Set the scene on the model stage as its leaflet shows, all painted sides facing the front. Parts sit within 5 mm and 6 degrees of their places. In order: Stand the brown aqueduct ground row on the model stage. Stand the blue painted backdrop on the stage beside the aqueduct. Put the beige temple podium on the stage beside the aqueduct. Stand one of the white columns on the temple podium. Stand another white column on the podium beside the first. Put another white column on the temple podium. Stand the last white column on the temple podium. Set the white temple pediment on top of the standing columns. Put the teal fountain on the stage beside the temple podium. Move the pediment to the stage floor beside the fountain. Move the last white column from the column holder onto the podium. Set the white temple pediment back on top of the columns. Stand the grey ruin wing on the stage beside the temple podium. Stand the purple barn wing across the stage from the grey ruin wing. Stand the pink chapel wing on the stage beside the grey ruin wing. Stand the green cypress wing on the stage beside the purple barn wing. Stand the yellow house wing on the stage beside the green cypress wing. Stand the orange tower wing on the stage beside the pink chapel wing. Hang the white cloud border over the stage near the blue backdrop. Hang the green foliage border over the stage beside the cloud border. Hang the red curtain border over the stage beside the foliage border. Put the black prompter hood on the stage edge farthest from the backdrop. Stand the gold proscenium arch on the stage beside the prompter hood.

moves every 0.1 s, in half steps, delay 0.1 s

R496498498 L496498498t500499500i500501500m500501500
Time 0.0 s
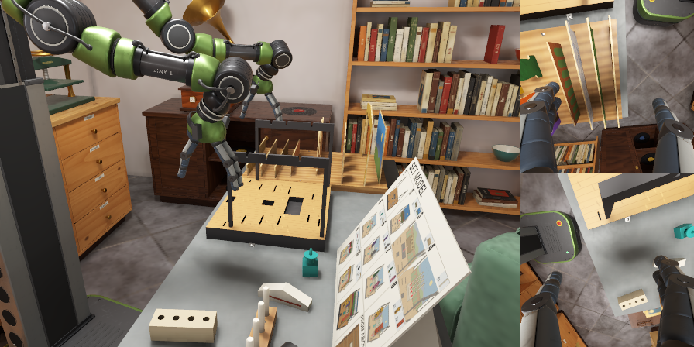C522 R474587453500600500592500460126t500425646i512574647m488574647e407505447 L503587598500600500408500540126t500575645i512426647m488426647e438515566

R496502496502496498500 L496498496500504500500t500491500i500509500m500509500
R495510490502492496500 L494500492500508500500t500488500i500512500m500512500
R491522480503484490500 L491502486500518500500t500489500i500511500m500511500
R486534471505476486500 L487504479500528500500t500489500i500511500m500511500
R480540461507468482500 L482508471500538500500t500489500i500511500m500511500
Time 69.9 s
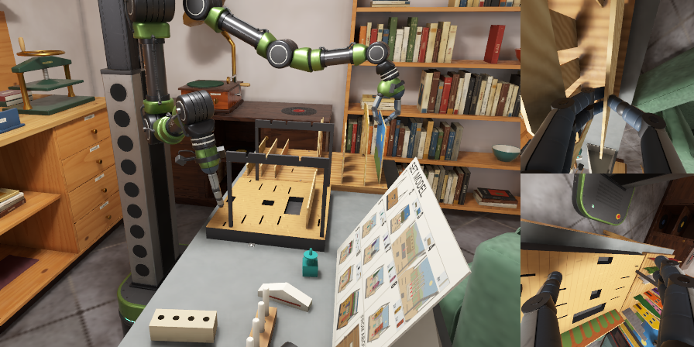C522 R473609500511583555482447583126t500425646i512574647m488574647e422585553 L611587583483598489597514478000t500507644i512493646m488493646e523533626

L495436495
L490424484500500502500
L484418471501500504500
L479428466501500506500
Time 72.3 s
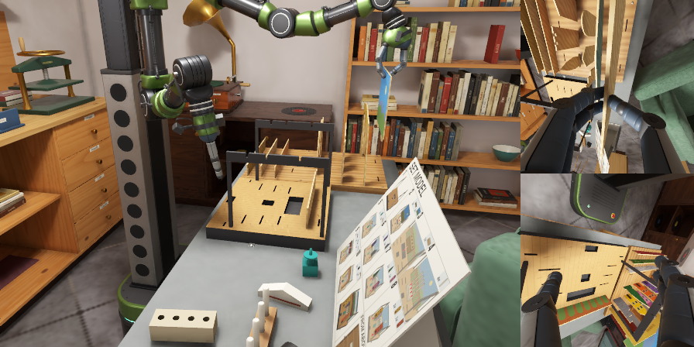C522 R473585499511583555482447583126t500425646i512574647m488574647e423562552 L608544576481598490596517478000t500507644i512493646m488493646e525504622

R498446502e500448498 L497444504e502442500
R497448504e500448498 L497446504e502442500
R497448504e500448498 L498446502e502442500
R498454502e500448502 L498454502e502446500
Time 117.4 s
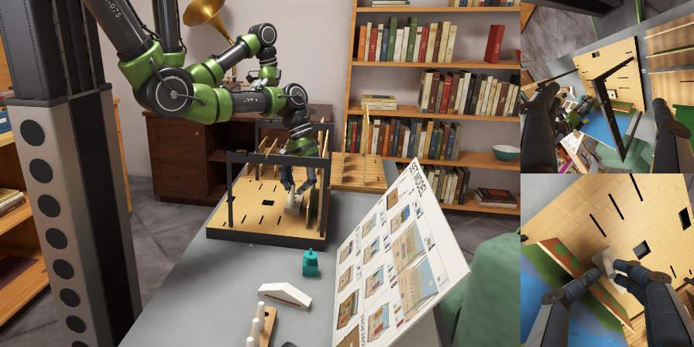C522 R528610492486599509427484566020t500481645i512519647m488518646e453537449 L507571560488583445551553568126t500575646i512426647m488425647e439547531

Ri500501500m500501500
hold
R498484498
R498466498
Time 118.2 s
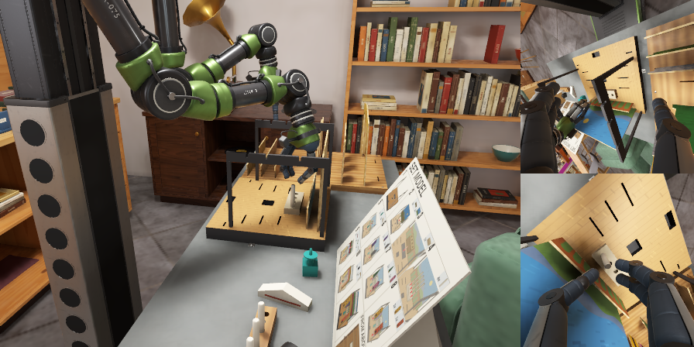C522 R527597491484598511429480568022t500480645i512520647m488519646e452538448 L507571560488583445551553568126t500575646i512426647m488425647e439547531

R487382441515512533500
R490386424515508533500
R500398407514502526500
R510410396514496516500
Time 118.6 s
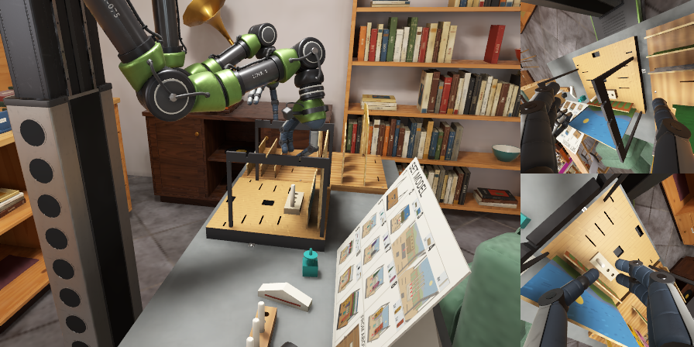C522 R526577480468592521438462569022t500480645i512520647m488519646e456537443 L507571559488583445551553568126t500575646i512426647m488425647e439547531

R516434383511492508500
R516456373508490499500
R502486367505492497500
R491510365
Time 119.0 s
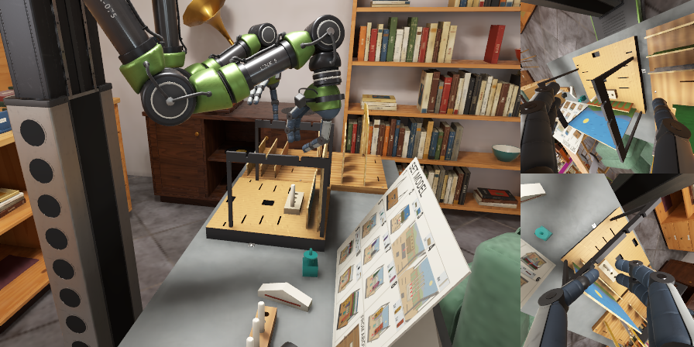C522 R528568459465590525436457563022t500480645i512520647m488519646e457538435 L507571560488583445551553568126t500575646i512426647m488425647e439547531

R476530367499498496500
R470540370497498493500
R465546373493498491500
R460550376492498489500
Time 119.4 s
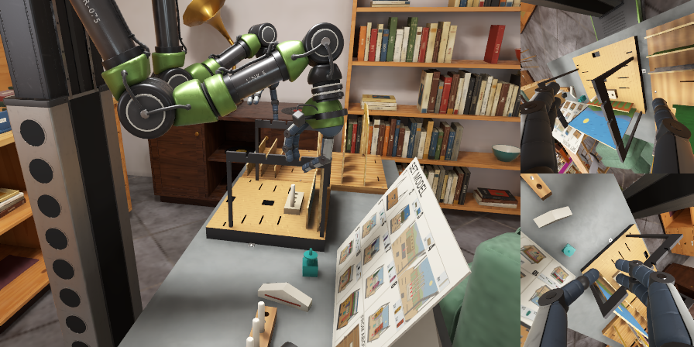C522 R524575437468591524433460563022t500480645i512520647m488519646e448542427 L507571559488583445551553568126t500575646i512426647m488425647e439547531

R458554380492498487500
R456556382492498487500
R456558382490498484500
R455560384490500486500
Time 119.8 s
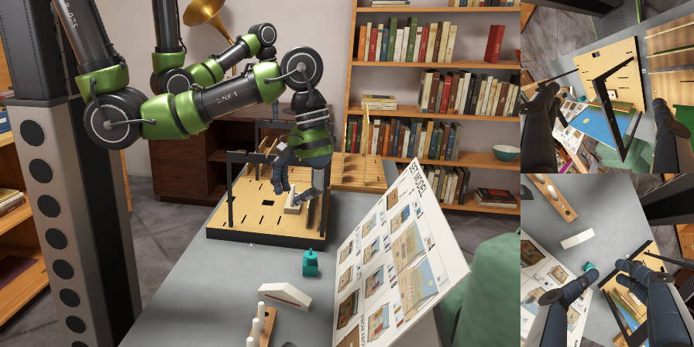C522 R518584416475595520430468564022t500480645i512520647m488519646e436545423 L507571559488583445551553568126t500575646i512426647m488425647e439547531

R455562384490500486500
R455564386490500486500
R457568388490500484500
R458574394490500484500
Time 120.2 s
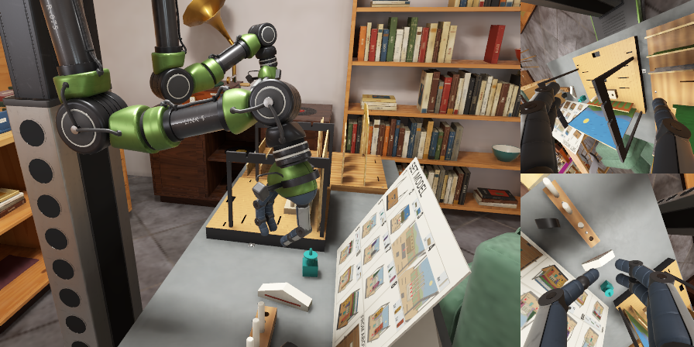C522 R510595396482597515428477565022t500480645i512520647m488519646e425547423 L507571559488583445551553568126t500575646i512426647m488425647e439547531

R465582414492498487500
R474590435493498491500
R485588463
R493578483497500495500
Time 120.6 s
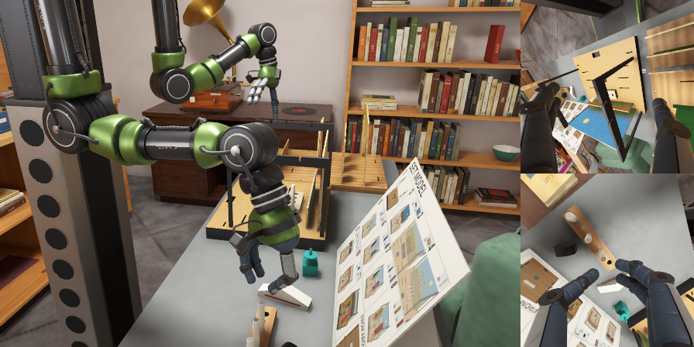C522 R506610383488599511426483565022t500480645i512520647m488519646e421547424 L507571559488583445551552568126t500575646i512426647m488425647e439547531

R497562495
R498546502
R498528502498500500500
hold
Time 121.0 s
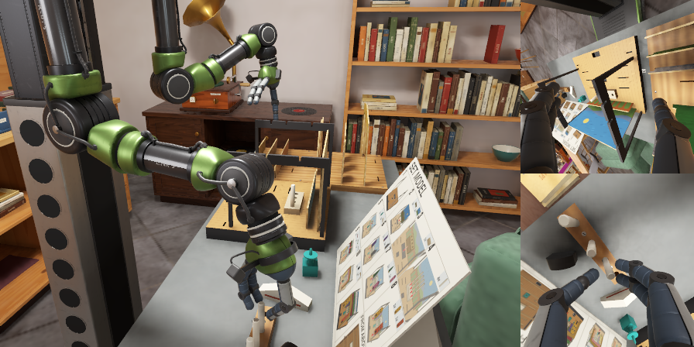C522 R505619383489599511426485566022t500480645i512520647m488519646e421547424 L507571559488583445551552568126t500575646i512426647m488425647e439547531

hold
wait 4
R500498502
hold
hold
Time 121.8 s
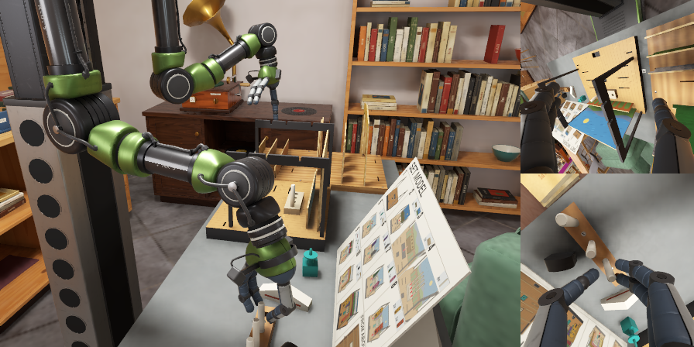C522 R506620383489599510426485566022t500480645i512520647m488519646e421547424 L507571559488583445551552568126t500575646i512426647m488425647e439547531

hold
Rt500503500i500496500m500497500
Rt500504500i500494500m500495500
Rt500504500
Rt500504500i500494499m500495500
R498500500t500504500i500494499m500495500
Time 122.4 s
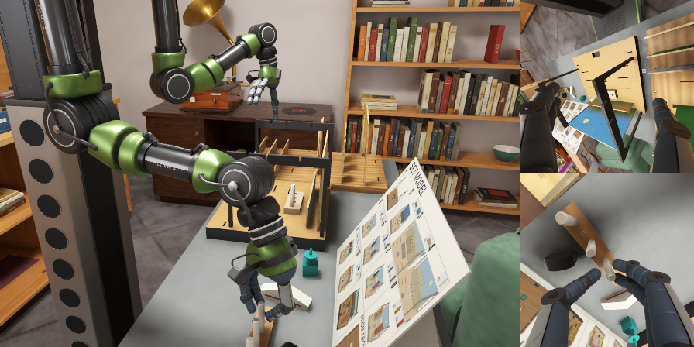C522 R506620383489599510426485566014t500484645i512514647m488515646e421547424 L507571559488583445551552568126t500575646i512426647m488425647e439547531

Rt500504500i500495500m500495500
Rt500505500i500495500m500495500
Rt500504500i500496500m500495500
Rt500505500i500495500m500495500
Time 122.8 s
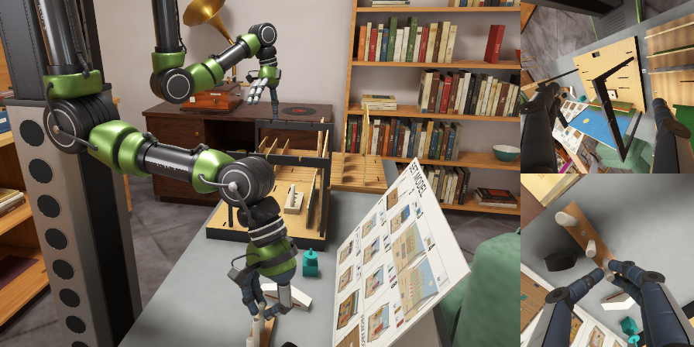C522 R506620383489599510426485566004t500488645i512509647m488510647e421547423 L507571559488583445551552568126t500575646i512426647m488425647e439547531

Rt500501499i500499499m500498499
R498498500t500502499i500498499
R498486500t500502498m500498498
R498470500t500505499i500496499m500496499
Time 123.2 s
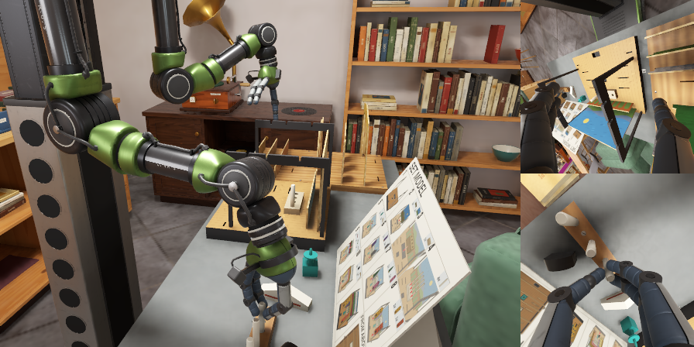C522 R506620383489599510426485566002t500489645i512507646m488509647e421547424 L507571559488583445551552568126t500575646i512426647m488425647e439547531

R498448502
R495434507
R487420530
R477412557502498500500
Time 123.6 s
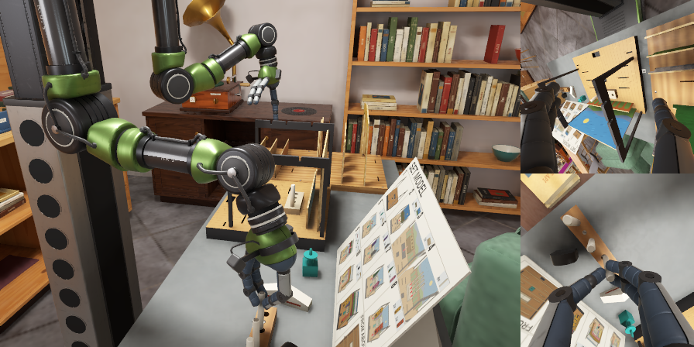C522 R505611384489599510426485566000t500490646i512506647m488509647e419547425 L507571559488583445551552568126t500575646i512426647m488425647e439547531

R465418584502496500500
R460428603
R454438612504496501500
R454442616504496501500
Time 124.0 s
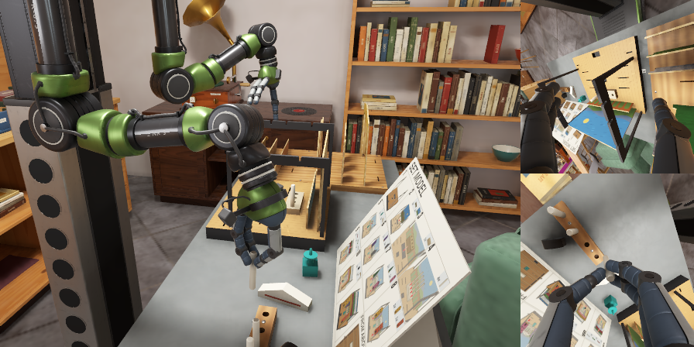C522 R500597398489599510425485564000t500490646i512506647m488508647e409546427 L507571559488583445551552568126t500575646i512426647m488425647e439547531

R453446618504496503500
R453448620504496503500
R453450620
R453450620504496501500
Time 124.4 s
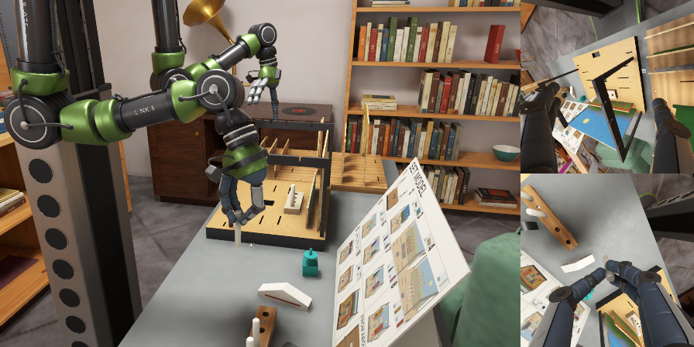C522 R492588418488599511424484562000t500490646i512506647m488508647e400545424 L507571559488583445551553568126t500575646i512426647m488425647e439547531

R453452620504496501500
R453454622504496501500
R457454623506496503500
R461454623
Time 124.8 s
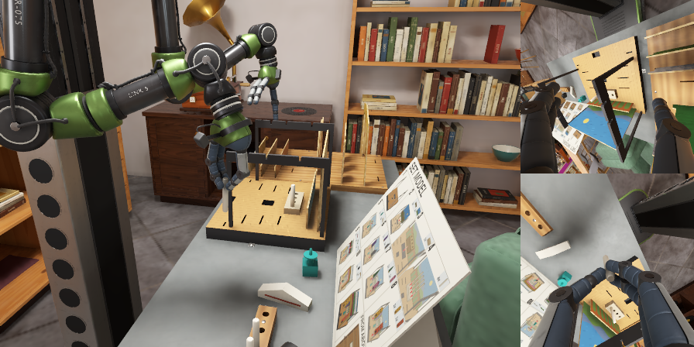C522 R485580439489599512422484561000t500490646i512506647m488508647e398545417 L507571559488583445551552568126t500575646i512426647m488425647e439547531

R466456626504496503500
R472458629504496501500
R486466631
R504480630
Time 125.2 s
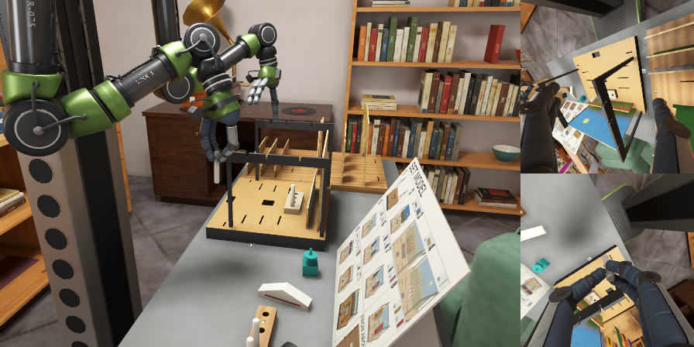C522 R479572460488598513421483559000t500490646i512506647m488508647e409546417 L507571559488583445551552568126t500575646i512426647m488425647e439547531

R530506620502502500500
R556532606500504500500
R576556585498504500500
R589570566498506500500
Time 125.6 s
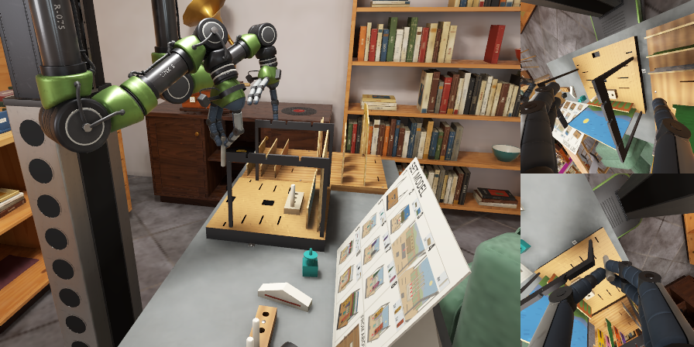C522 R485574480488598513421483559000t500490646i512506647m488508647e422547428 L507571559488583445551552568126t500575646i512426647m488425647e439547531

R593580553498506500500
R592586547498506500500
R590590544498506498500
R587588542498506498500
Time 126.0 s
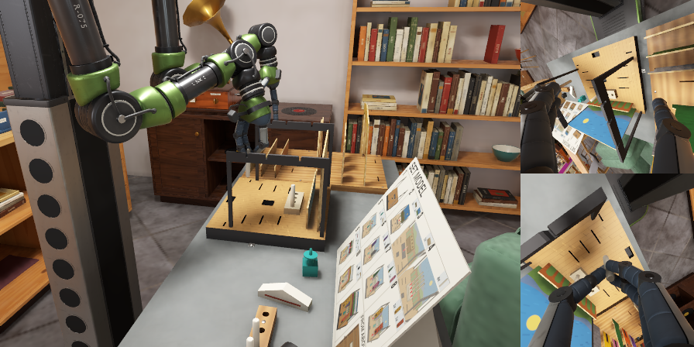C522 R501588490487599511424483562000t500490646i512506647m488508647e433545438 L507571559488583445551552568126t500575646i512426647m488425647e439547531

R579580537498506498500
R566568531498506498500
R549552522
R534536513
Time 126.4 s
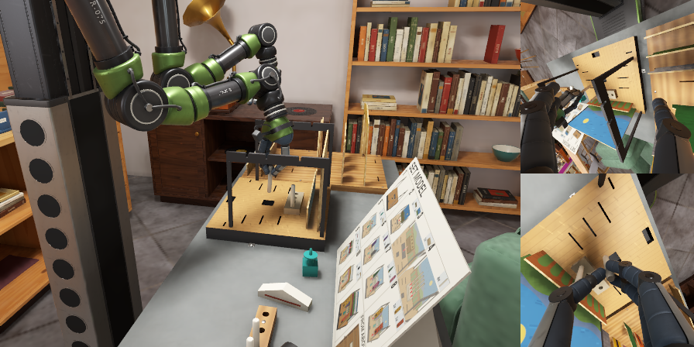C522 R514601497488599510426484565000t500490646i512506647m488508647e443541446 L507571560488583445551552568126t500575646i512426647m488425647e439547531

R519520505
R508508501
hold
hold
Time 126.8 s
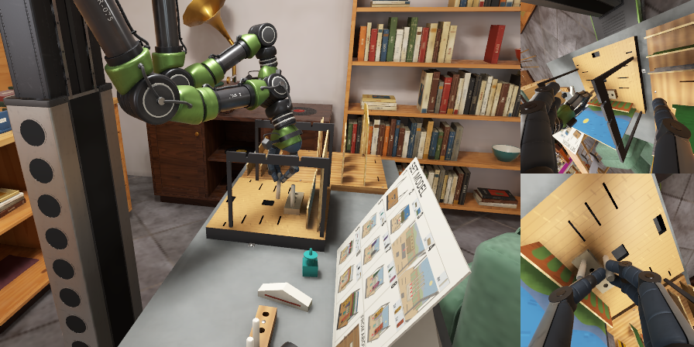C522 R518605498489599510426485566000t500490646i512506647m488508647e446540448 L507571559488583445551553568126t500575646i512426647m488425647e439547531

hold
hold
R510492504
R521486505
R542488506498502498500
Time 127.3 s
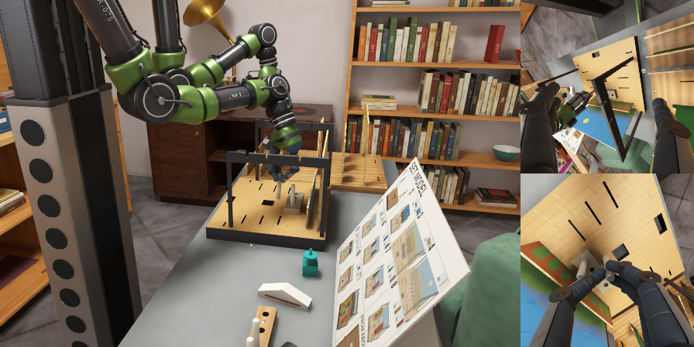C522 R519604499489599510426485566000t500490646i512506647m488508647e447539449 L507571559488583445551553568126t500575646i512426647m488425647e439547531

R554498504499502496500
R550510502497500493500
R535516497497500493500
R517514497497500493500
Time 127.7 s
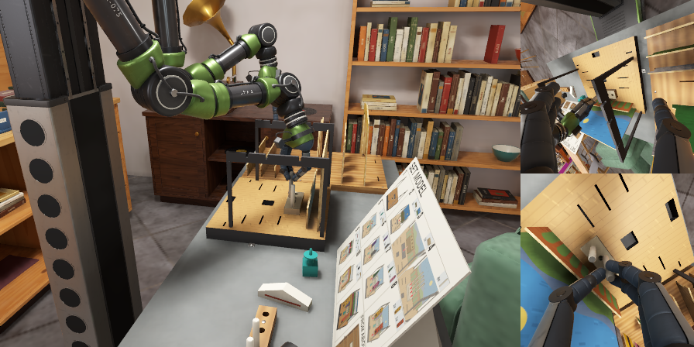C522 R528605499491599509426488566000t500490646i512506647m488508647e453536452 L507572560488583445551553568126t500575646i512426647m488425647e439547531

R505512497
R498508498
R498506500
R498506500
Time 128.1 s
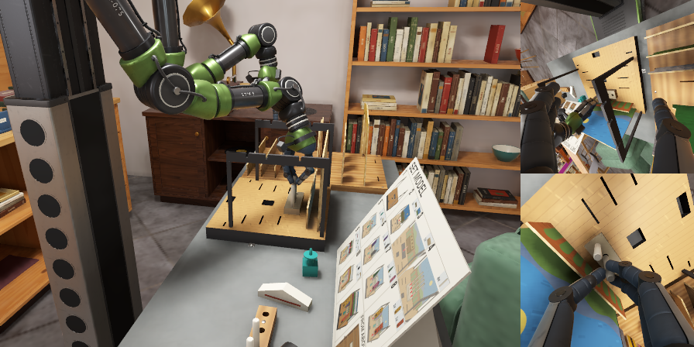C522 R529607499493599508426490566000t500490646i512506647m488508647e453536453 L507571559488583445551552568126t500575646i512426647m488425647e439547531

R498508500
R498510498
R498510498
R498510498
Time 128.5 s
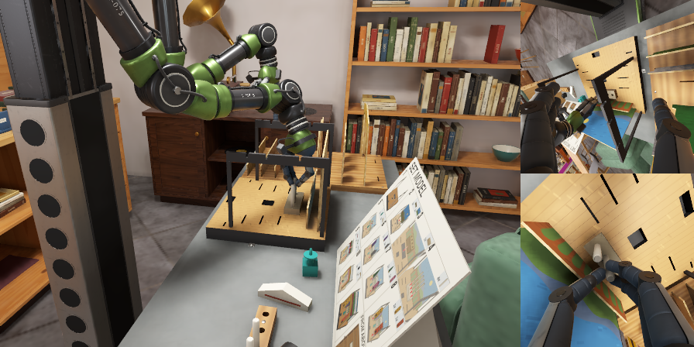C522 R529609499493599508426490566000t500490646i512506647m488508647e453536453 L507571560488583445551553568126t500575646i512426647m488425647e439547531

R496510499
hold
hold
hold
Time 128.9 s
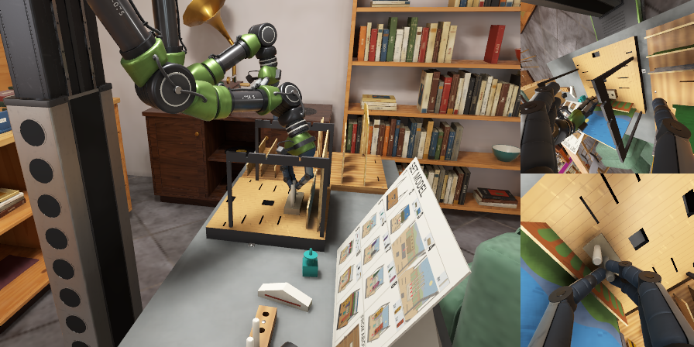C522 R529611499493599508426490566000t500490646i512506647m488508647e454535453 L507571560488583445551553568126t500575646i512426647m488425647e439547531

Ri500498499
R498498498t500500499i500501500m500500499
Rt500494499i500508500m500506499
Rt500490500i500512500m500510500
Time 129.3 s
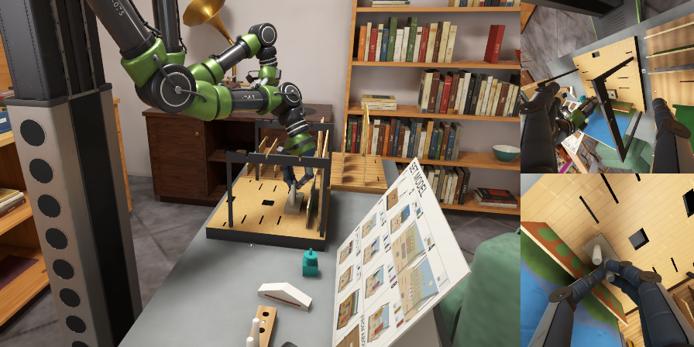C522 R529611499493599508426490566003t500489645i512508646m488510647e454536453 L507571560488583445551553568126t500575646i512426647m488425647e439547531

Rt500491500i500512500m500510500
hold
Ri500503500m500503500
hold
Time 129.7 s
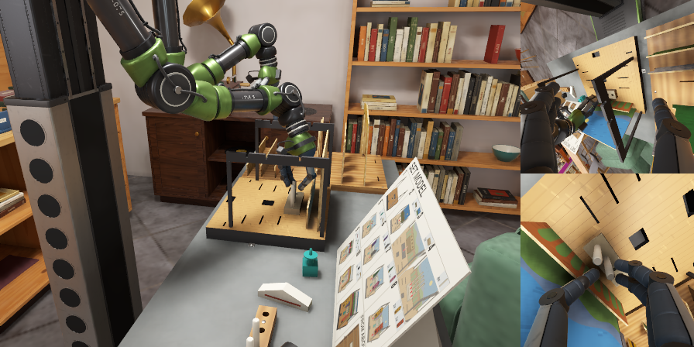C522 R529611499493599508426490566022t500480645i512519647m488519647e454536453 L507571560488583445551553568126t500575646i512426647m488425647e439547531

R498496500
R498482500
R498462498
R497434495501502504500
R498410490503504509500
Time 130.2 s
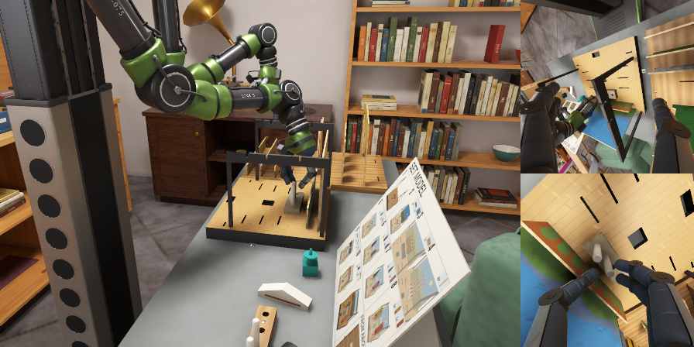C522 R529607499493599508426490566022t500480645i512519647m488519647e453536452 L507571560488583445551553568126t500575646i512426647m488425647e439547531

R496392473505510517500
R493384452508514524500
R495386428510516528500
R496392410512514528500
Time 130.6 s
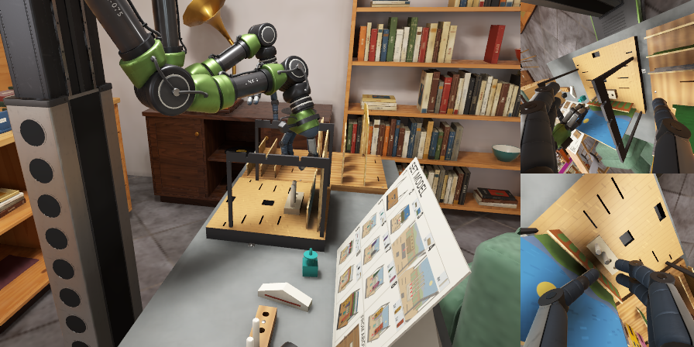C522 R528589494484598512432480570022t500480645i512519647m488519647e455536449 L507571560488583445551553568126t500575646i512426647m488425647e439547531

R500404395510510524500
R502418383511508520500
R504438373508504513500
R502456367507502507500
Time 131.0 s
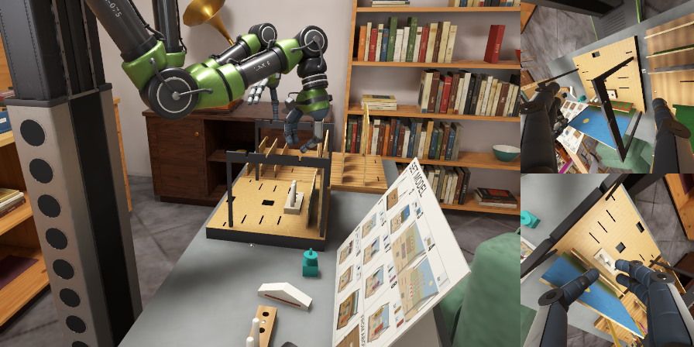C522 R528573477473594521440467572022t500480645i512519647m488519647e457537442 L507571559488583445551553568126t500575646i512426647m488425647e439547531

R499478364506502503500
R493496361
R483516362502504502500
R477526363500504500500
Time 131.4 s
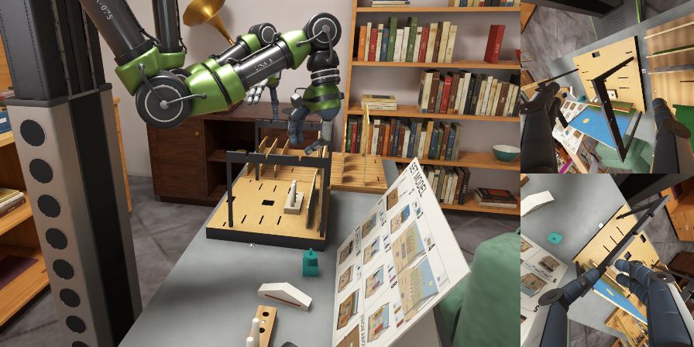C522 R528569454471593524441463572022t500480645i512519647m488519647e454540432 L507571559488583445551553568126t500575646i512426647m488425647e439547531

R470536368498506498500
R466542369495506495500
R461546373493506495500
R459548374491504493500
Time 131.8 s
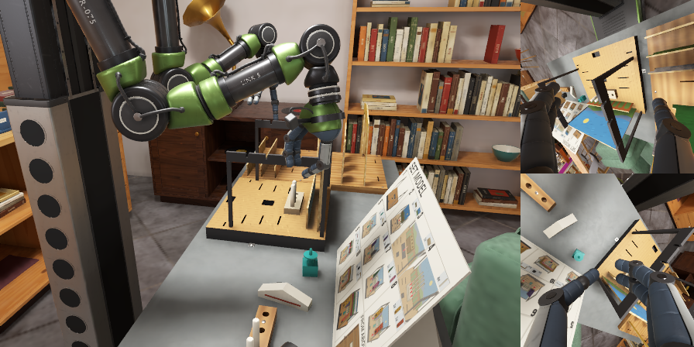C522 R524576431473593525443464574022t500480645i512519647m488519647e445543425 L507571559488583445551553568126t500575646i512426647m488425647e439547531

R456550378491504491500
R454552378492504489500
R454554380492504489500
R454556380492504489500
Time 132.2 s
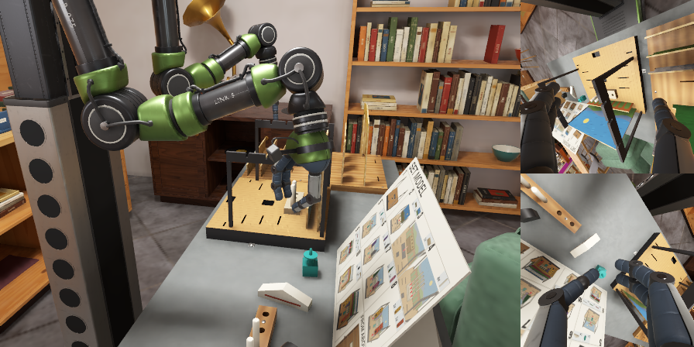C522 R517584409479595521444470577022t500480645i512519647m488519647e434546422 L507571559488583445551553568126t500575646i512426647m488425647e439547531

R456558382490506488500
R455562384490506488500
R455566386490506488500
R456570390492504489500
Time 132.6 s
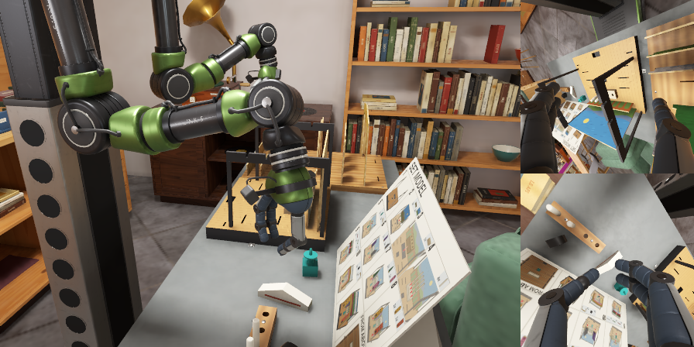C522 R510595389485597517445477580022t500480645i512519647m488519647e426547422 L507571559488583445551552568126t500575646i512426647m488425647e439547531

R463578409491504491500
R472586431493504493500
R482586461495502495500
R491578482
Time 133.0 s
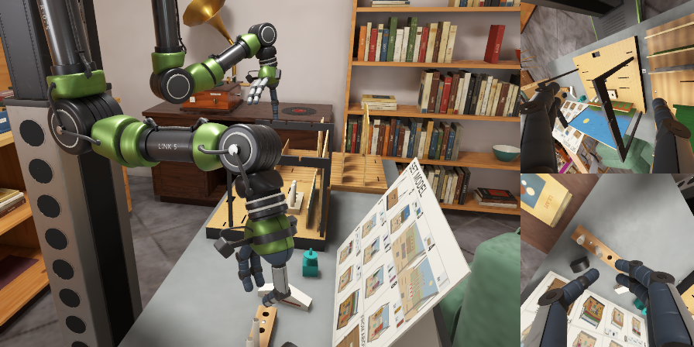C522 R504609374491599514446483582022t500480645i512519647m488519647e424547422 L507571559488583445551552568126t500575646i512426647m488425647e439547531

R497560495
R498544500
R498526500
hold
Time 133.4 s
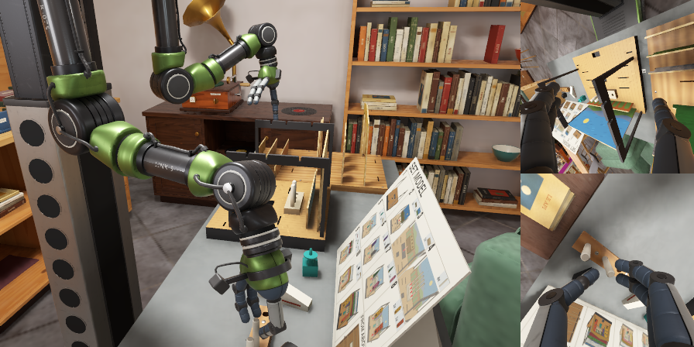C522 R503619372491599513446484582022t500480645i512519647m488519647e424547421 L507571559488583445551552568126t500575646i512426647m488425647e439547531

R500502500
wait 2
Rt500504500i500495500m500495500
hold
Rt500504500i500495500m500495500
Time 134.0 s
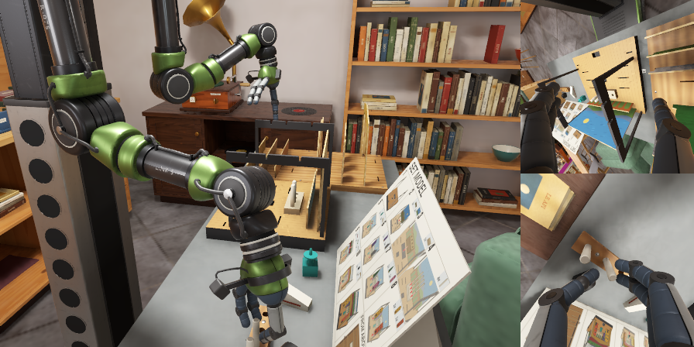C522 R503620372492599513446485582019t500482645i512517647m488517647e424547421 L507571559488583445551552568126t500575646i512426647m488425647e439547531

Rt500504500i500495500m500495500
Rt500504500i500495500m500495500
Rt500504500i500495500m500495500
Rt500504500i500495500m500494500
